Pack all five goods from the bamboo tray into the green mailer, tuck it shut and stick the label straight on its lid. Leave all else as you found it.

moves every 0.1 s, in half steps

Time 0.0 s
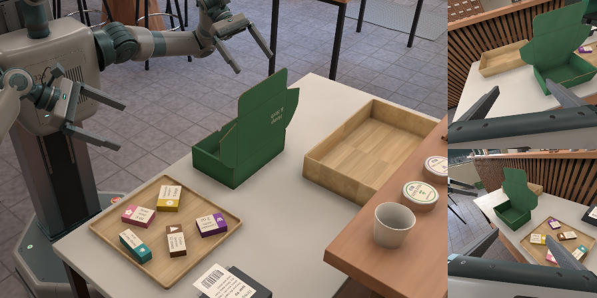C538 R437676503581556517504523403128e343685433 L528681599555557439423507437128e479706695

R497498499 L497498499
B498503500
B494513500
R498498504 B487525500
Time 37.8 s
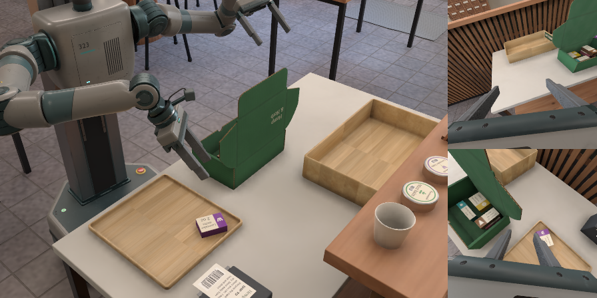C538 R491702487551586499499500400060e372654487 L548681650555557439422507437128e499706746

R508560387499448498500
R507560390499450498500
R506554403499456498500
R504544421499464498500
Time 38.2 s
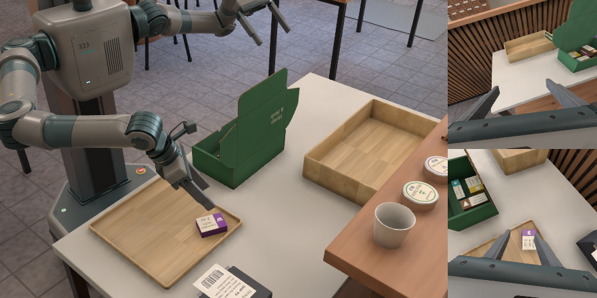C538 R493711470550586514525501403065e379664488 L548681650555557439422507437128e499706746

R500528450499476498500
hold
hold
R498500497
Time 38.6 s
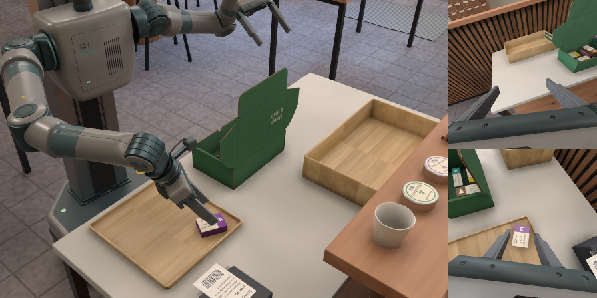C538 R493715464549585519535501406065e385667490 L548681650555557439422507437128e499706746

hold
hold
R501514502
R503530505
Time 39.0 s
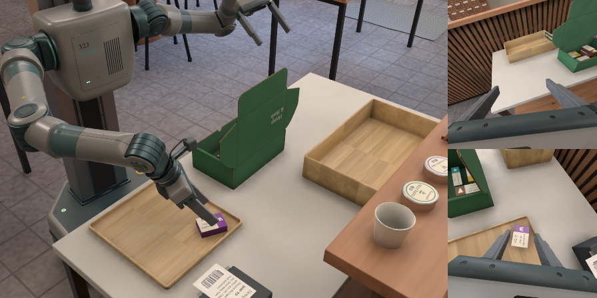C538 R493715464549585518535500406065e385667490 L548681650555557439422507437128e499706746

R506548506
R507556507
R509558506
R507550507
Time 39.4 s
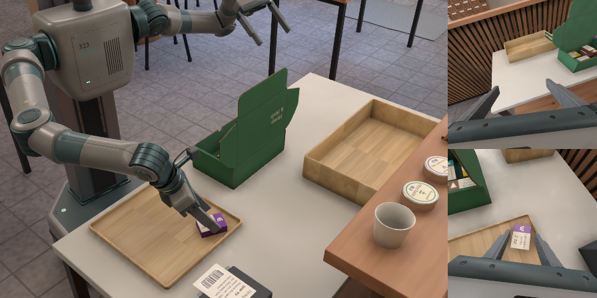C538 R495723465549585518535500406065e386671491 L548681650555557439422507437128e499706746

R503534505
hold
R498506501
R498500501500500500480
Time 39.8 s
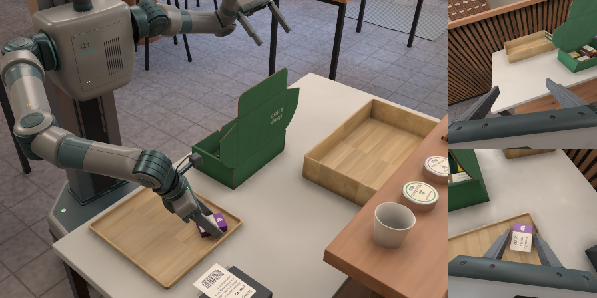C538 R495727465549585518535500406065e386673491 L548681650555557439422507437128e499706746

hold
hold
hold
R497494499499500498493
R497474502
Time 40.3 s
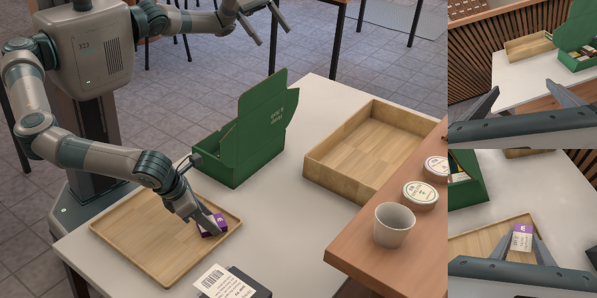C538 R496728465549585518535500406051e386674491 L548681650555557439422507437128e499706746

R493450507500504500500
R481430529500512500500
R466422553500520500500
R452422579500528500500
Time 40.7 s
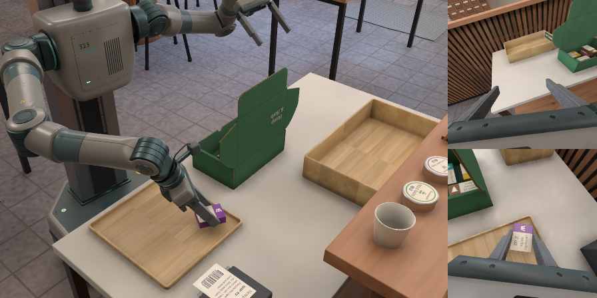C538 R495721467549586516532500405051e381669489 L548681650555557439422507437128e499706746

R439424597502534499500
R437426608502538499500
R440430613503540501500e426434489
R461436619503544501500
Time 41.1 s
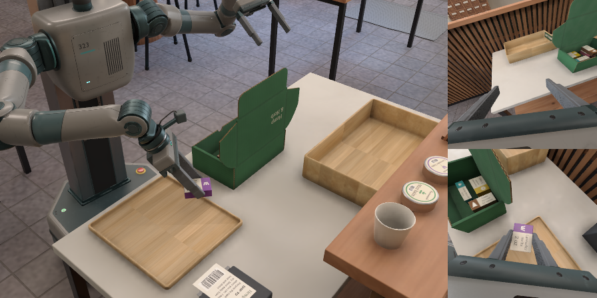C538 R485708483552585505512499401051e366661485 L548681650555557439422507437128e499706746

R487446623503546501500
R522464622503548501500 L498498501
R555480617502546499500
R579494611500544500500
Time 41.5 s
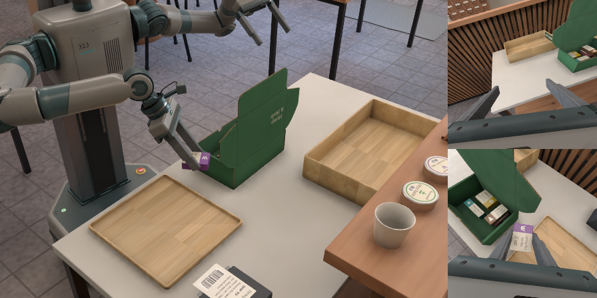C538 R486702501551585493487500401051e369651487 L548681650555557439422507437128e499706746

R593502606500542500500
R598504603500542500500e645468565
R600506602499542498500e651472578
R602506601499542498500e651478588
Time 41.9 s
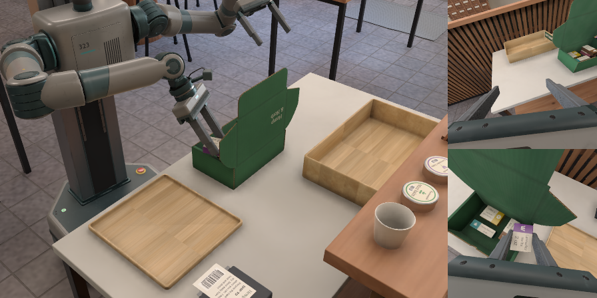C538 R499702515549586484468500405051e390646496 L548681650555557439422507437128e499706746

R602504601499540498500e647484597
R602506601499540498500e645490608
R598506599499540498500e639494617
R586504587499536498500
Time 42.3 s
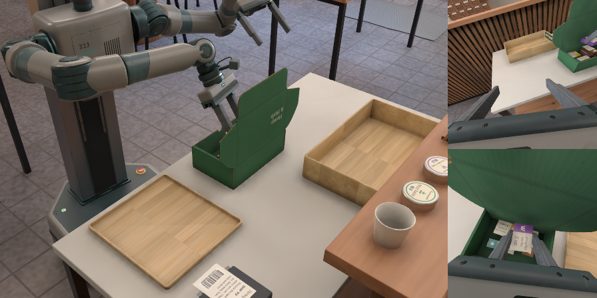C538 R517704532543586472446500416051e413643512 L548681650555557439422507437128e499706746

R566502572499528498500
R543500548499518498500
hold
hold
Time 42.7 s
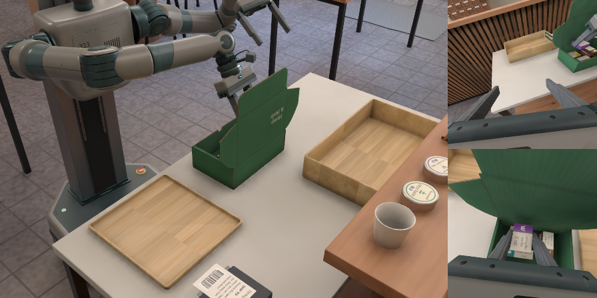C538 R526704542539585466436499423051e424643524 L548681651555557439422507437128e499706746

hold
hold
hold
R501522497
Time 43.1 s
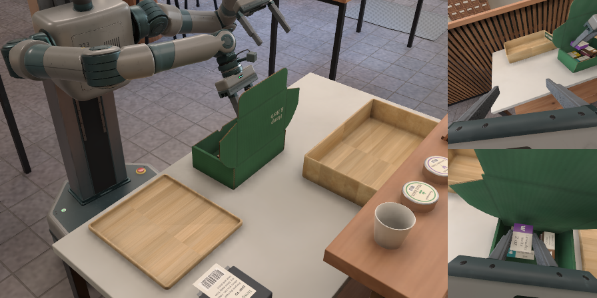C538 R527705542540585466435500424051e425643524 L548681650555557439422507437128e499706746

R506548494
R510578489
R513590487
R510582489
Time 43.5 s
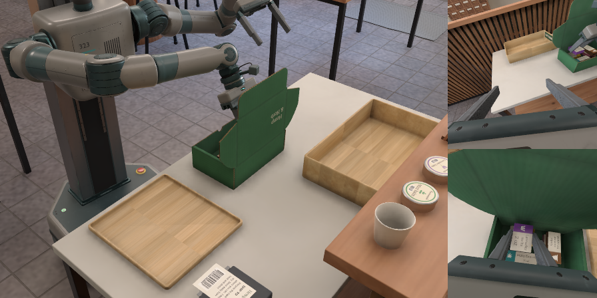C538 R528716540539586466435500424051e426649524 L548681650555557439422507437128e499706746

R506564494
R502538499
R498518501499502498510
R496506501500502500509
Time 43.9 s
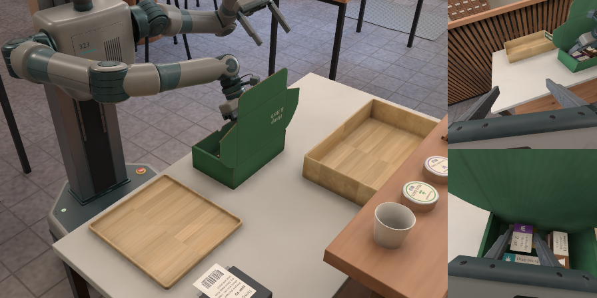C538 R529722540540585466435500424061e427654524 L548681650555557439422507437128e499706746

hold
hold
R497494499
R498472501
R497442499 L498496497500502500495
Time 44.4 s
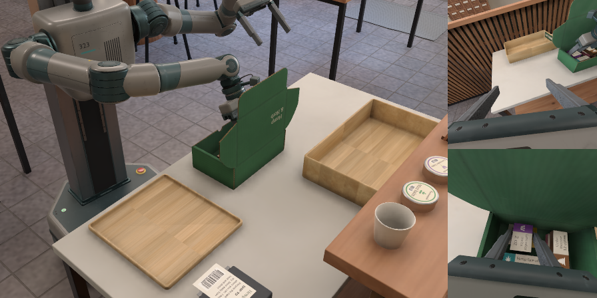C538 R529722540539585466435500424060e427654524 L548681650555557439422507437128e499706746

R490406495500496500500 L498496475506506501500
R479382485500490500500 L501494447512512504492
R453388464500478500500 L502490408520522506500
R426406441501466502500 L504488378527530509491
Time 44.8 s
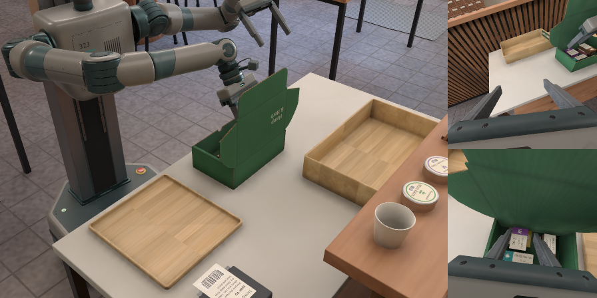C538 R527707538541585467438499421060e423646521 L548681644551561439419509442115e504698745

R402430423502458503500e378464398 L505486358531534511500
R391440414502452503500e362480392 L505484351534536511491
R385448412502450503500e357490398 L507484350534536511500
R384450413502448503500 L507484350534536511492
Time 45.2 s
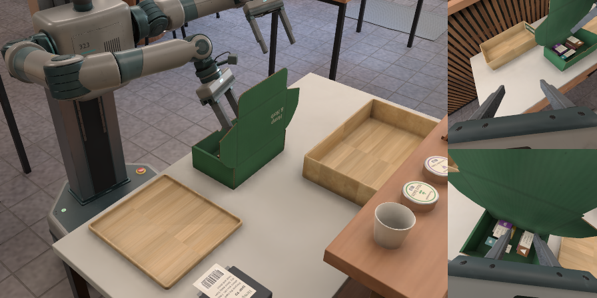C538 R512697526546586478458499409060e404641505 L550679622535574442409512460097e517667736

R384450413501448504500 L509484349534538511500e558304359
R383452412501448504500 L509484349534538511491
R384452411501448504500 L509482349533538510500
R388454413502448503500 L508482347533538510491
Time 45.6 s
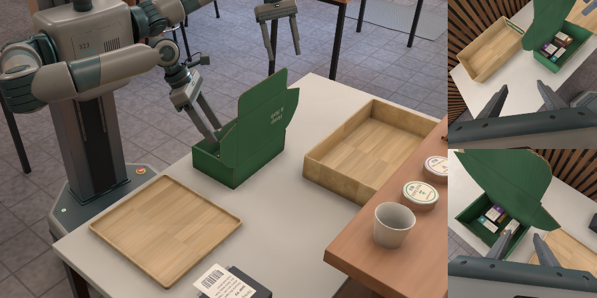C538 R495690512548587491484499401060e382642493 L552677600519586452403511481080e525638714

R409454416502448503500 L509482349533538510500e525392290
R439454421502448503500 L509482349534538511492e517416277
R489460428501448504500 L507482350532538513500e506440267
R537464435501450504497 L508484354531536511496e494460265
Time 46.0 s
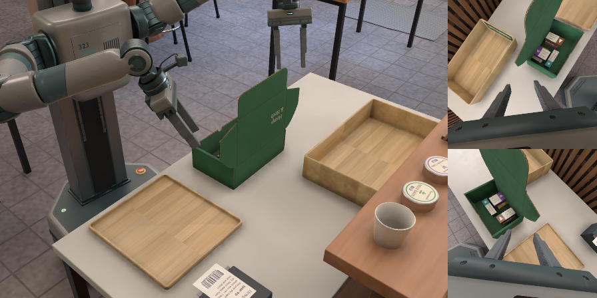C538 R484684501547588503508499400060e370645489 L554675580507593465400507499063e529623682

R563472450501456504497 L505484375525532510500
R566478462499466503500 L502488401520524506500
R546484479498478501500 L498490439512516504500
L496492469
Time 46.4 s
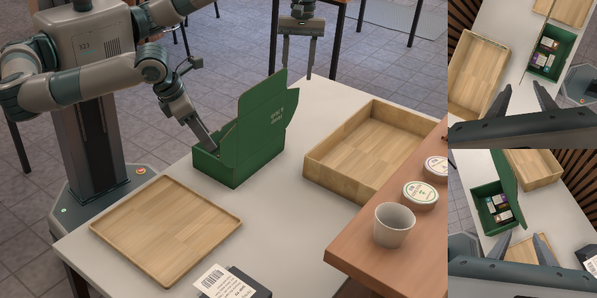C538 R493680493543589515530501405057e383645493 L555673561497598478401500516059e527619653

hold
hold
hold
hold
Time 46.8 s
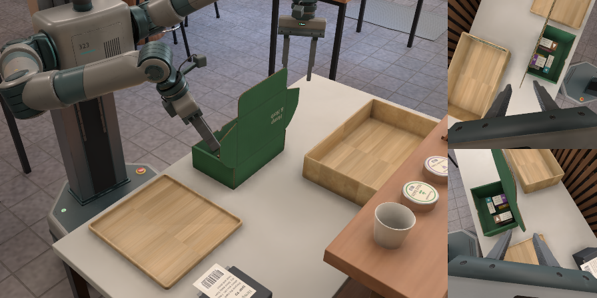C538 R495679492543589515533500406057e385645494 L555672558496598480402500519059e526619651

hold
hold
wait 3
L495496503
hold
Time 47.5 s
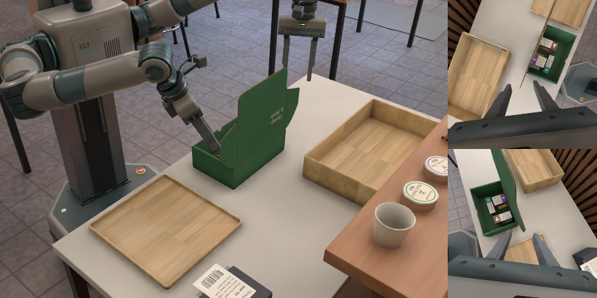C538 R495679492543589515533500406057e385645494 L555672558496598479402500519059e526619651

hold
hold
hold
R506518506 L496520498
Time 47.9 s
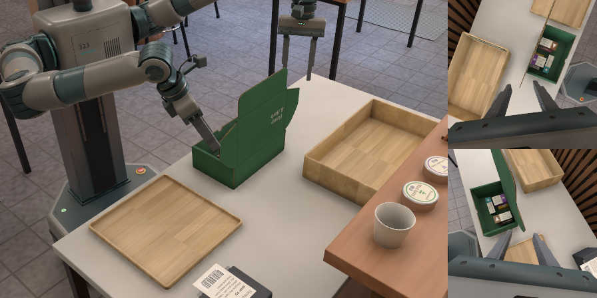C538 R495679492543589515533500406057e385645494 L555672559496598479402500519059e526619651

R515536509 L496542493
R523554514 L495560489
R528558513500500500492 L496566486500500500491
R525556512 L495560489
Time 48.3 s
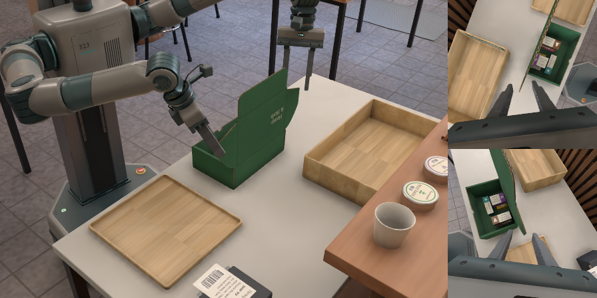C538 R498687494543589515533500406049e387648494 L555681557496598480402500519050e527622651

R521548510500500500491 L493554490500500500492e511530488
R517540508 L495544492e510528489
R514534507500502500479 L493536493500498500479e508524490
R505522508501510497500 L493524497500488500500
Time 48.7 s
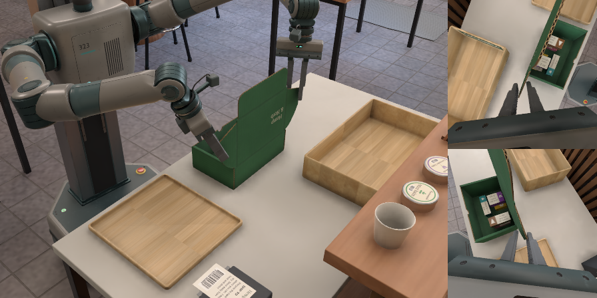C538 R501693495542589515533500406023e390652494 L554687556496598480402500518023e529625650

R498512511501520497500 L489514502500478500500
R488504515499534498497 L487504509499466498500
R485500517500542500500 L483498511499458498497
R483498521500548500500 L483498511500452500500
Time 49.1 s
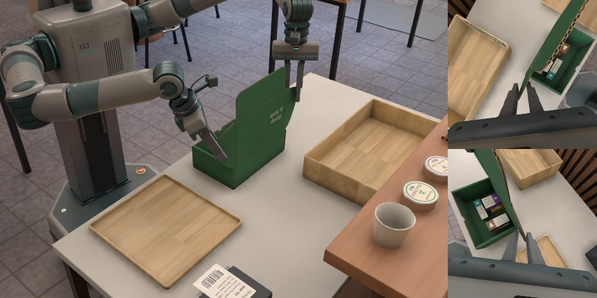C538 R501695497545589507516500401021e387651493 L553689557500598479400500501021e529624652

R485498521500550500500 L482496509500448500500
R485498521500552500500 L481496508500448500500e489480502
R488496522502552499500 L478496507499448498500e489480502
R489496524502552499500 L480496506499448498500
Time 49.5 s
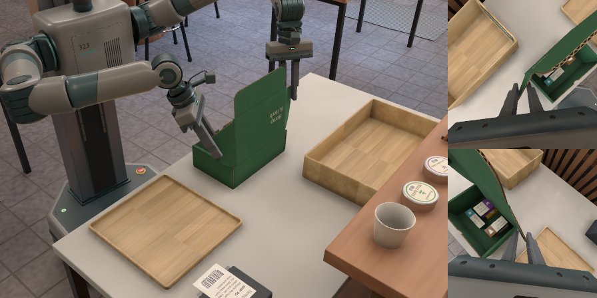C538 R499695499545589495489500401021e384648493 L550690558505598480403500474021e527620654

R491496527502552499500e513470513 L479496504499448498500
R493496529500552500500e522464519 L475496502500448500500
R495496532500552500500 L471496500500448500500
R496496538500550500500 L467496497500448500500
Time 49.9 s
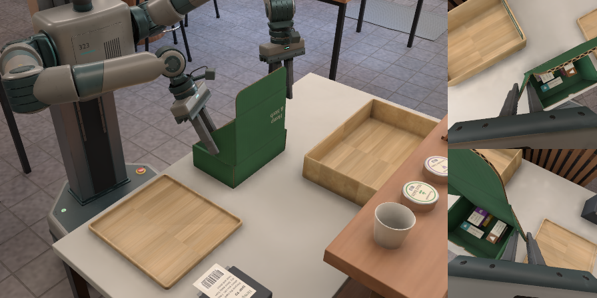C538 R498695503542589482462500407021e386642495 L547689558510598482414500449021e525616654

R500496543500550500496 L463498495500448500497e480474473
R503496546502552499500 L463496491500446500500e488490470
R507496541500546500500 L466498489500454500500e498506471
Le502512477
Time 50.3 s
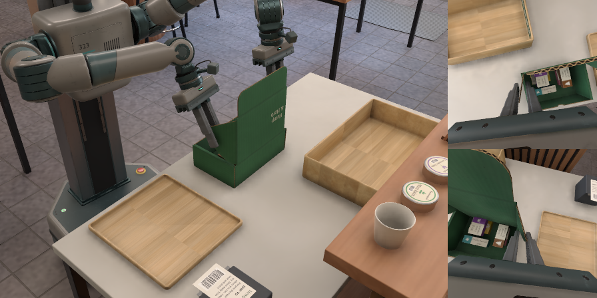C538 R498695510536589473440500420018e393638500 L542689557515598486431500428018e522613651

L487498494
hold
hold
hold
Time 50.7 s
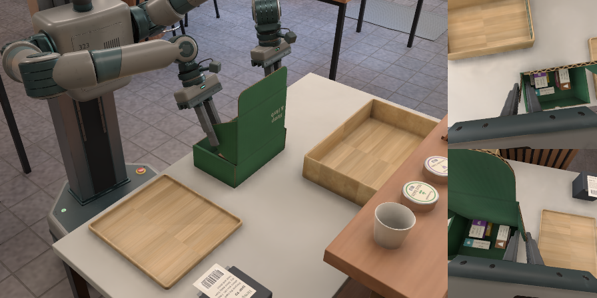C538 R499695511535589471436500423018e395637501 L541689556515598486433500425018e522613650

hold
R504500517497512495494 L484500494497488495494e502506492
R507504533493522490482 L472502490492478491482e503506493
R504512538484522479500 L463508495482478480500e503500512
R491518527475516473500 L468514509475484473500
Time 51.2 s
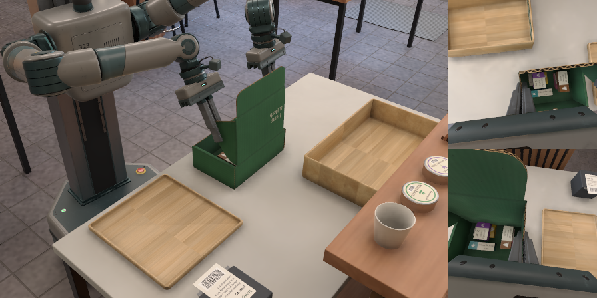C538 R500696514537587466431501427003e397636503 L539690555520597484439500421003e522613651

R483524521470510465500 L469520518470492465500
R480528518469504463500 L468524521469496463500
R481530515468502461500 L469528522468498461500e507504541
R481530515467500464500 L472532523469500463500e521526532
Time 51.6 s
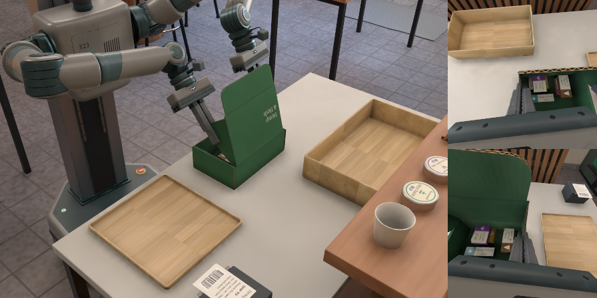C538 R498699517549574453429503430002e395637501 L535693557537588471442498419002e522611659

R482530512465496465500 L474532522472506464500e527540523
R483530506465490468500 L478532521473510463500
R483528504466488474500 L482530519480512465500
R485522503471488481500 L485526517486512471500
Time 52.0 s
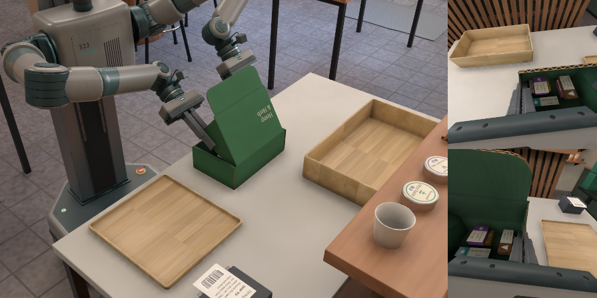C538 R496704518563553443432503427002e396644499 L532697560553573456438498421002e526617663

R489514502481492489500e505522497 L489518512492510481500
Re504510499 L493510507496506491500
R497502502496498498500
hold
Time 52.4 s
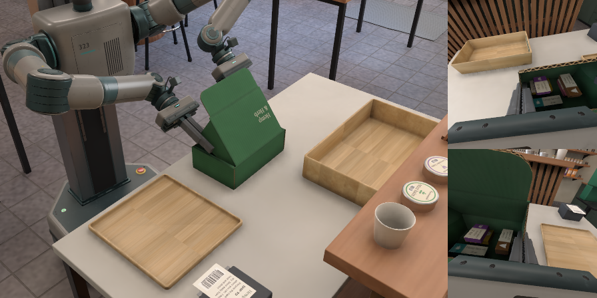C538 R495707518569542441436499424002e396646499 L531700562558564450434501425002e527619663

hold
hold
hold
L498498501500500500500
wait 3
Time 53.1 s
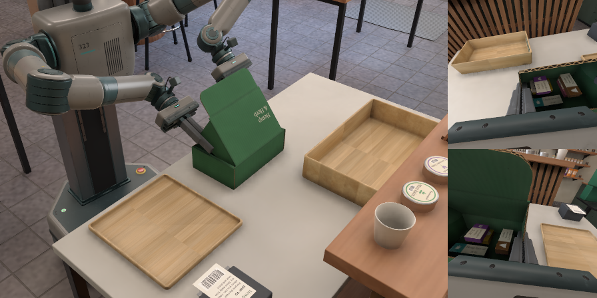C538 R495707519569542442436499423002e396646499 L530700562558564450434501425002e527619663

L497498499500500500520
hold
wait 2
L497496502
L486486512
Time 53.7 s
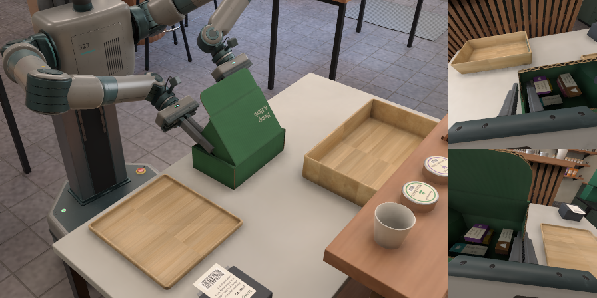C538 R495707519569543442436499423002e396646499 L530700562558564450434501425022e527619663

L473472525501500502500
L455450544501504502500
L440432561501508502505
L443424573504518502500
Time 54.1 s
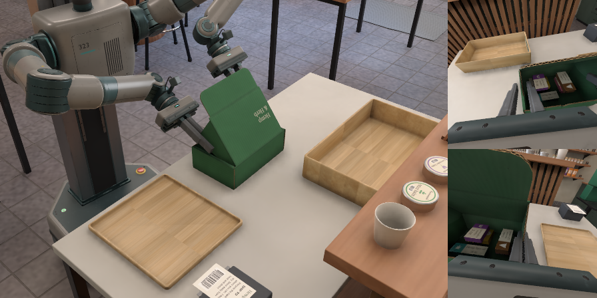C538 R495707519569543442436499423002e396646499 L525694567557564449433500426028e526615668

L453426578505530504504
L466430580506540506500
L472434578507548507505
L475434564507550507500
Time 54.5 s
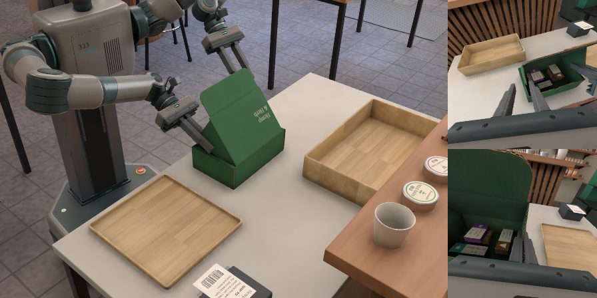C538 R495707519569543442436499423002e396646499 L520685577548567443423501436037e523616692

L476434547507550507504
L478436521507550507500
L481436500507550507504
L485436474506552506500
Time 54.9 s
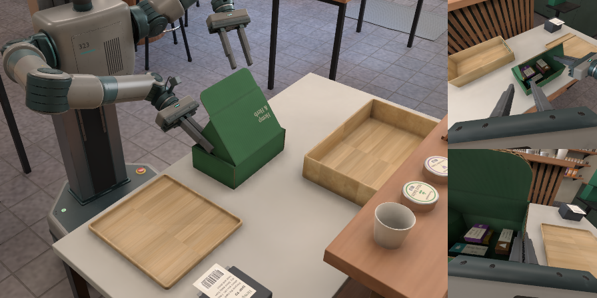C538 R495707519569543442436499423002e396646499 L516674585527571435408499461045e520622710

L489436454504552507504
L493438435504550507500e514488452
L495440422504550507505e520482428
L496442414506550506500e524480408
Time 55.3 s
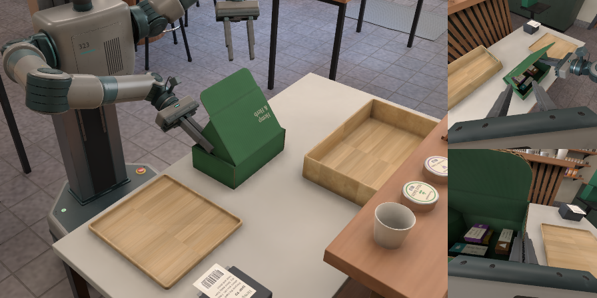C538 R495707519569543442436499423002e396646499 L516665576507574433401497487053e522621706

L494444411506550506504e523482396
L494452411506550506500
L494462411504550507504
L495480412504550507500
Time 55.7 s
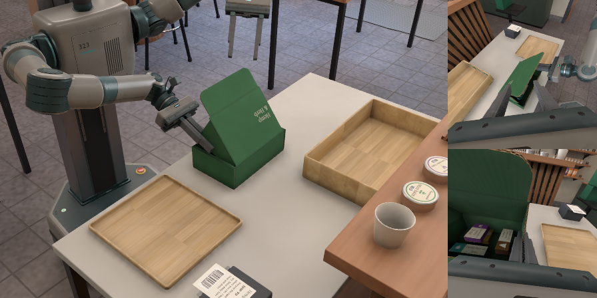C538 R495707519569543442436499423002e396646499 L516658563487577437401493513061e525618690

L496496414504550507504
L497516416504550507500
L499530417504550507505
L500546419504550507500
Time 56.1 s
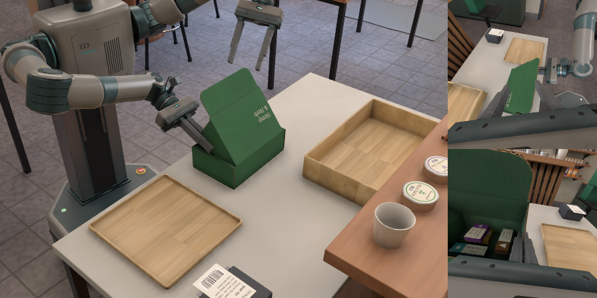C538 R495707519569543442436499423002e396646499 L516659550468578446408489538070e528620670

L501554421504550507500
L499556429504546507500
L498550439503538505500
L490538463502526503500
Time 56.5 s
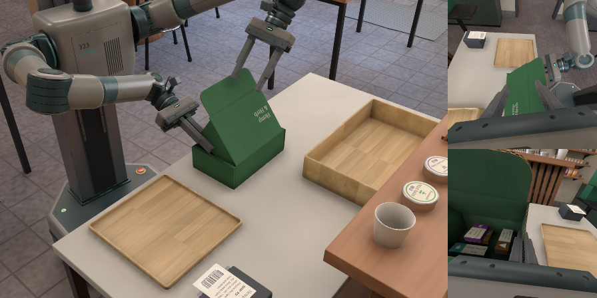C538 R495707519569543442436499423002e396646499 L516666540454578457420484557070e530627649

L482524490500514500503e496508464
L473520513500506500500e499496503
L468518524e503494522
L467524526
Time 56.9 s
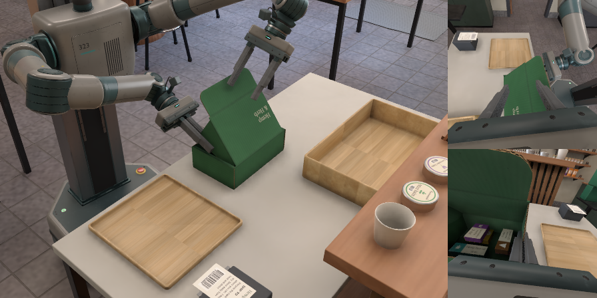C538 R495707519569543442436499423002e396646499 L513671538450578462425483564073e529628647

L470532524
L475536521
L478542517
L484548513
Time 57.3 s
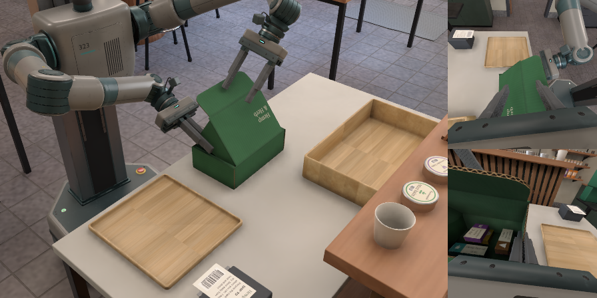C538 R495707519570541441436499423002e396647499 L510675541450577461425483564073e531629652

L490554507
L497552502e503508493
L502550496e501506487
L506542494497500492500
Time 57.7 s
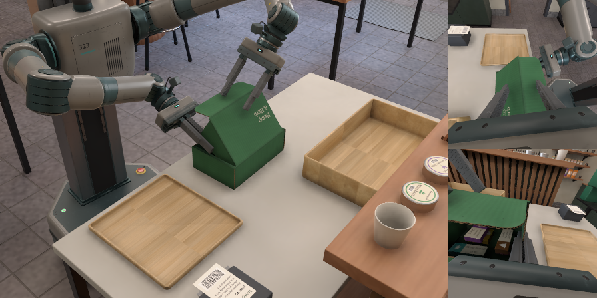C538 R495707519570542442436499423002e396647499 L509683542449577461425483564074e531630652

L506530494491500487494
L505522497484500479500
L505516497480500473487
L503514498477500472500
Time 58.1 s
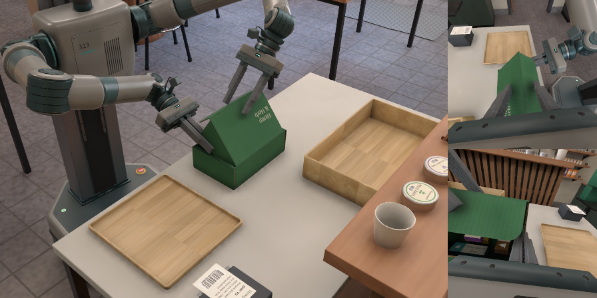C538 R495707518569542441436499424002e397646499 L510686541453578458424490565061e532629655

L502512496479500471500
L501512497484500479500
hold
hold
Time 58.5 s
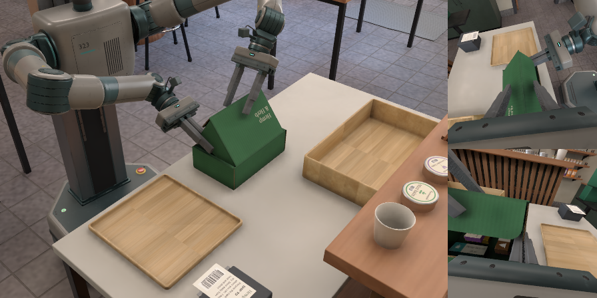C538 R495707518569542441435499424002e397646499 L510688541464578450424507565060e531628660

L500504500498500497490
hold
hold
hold
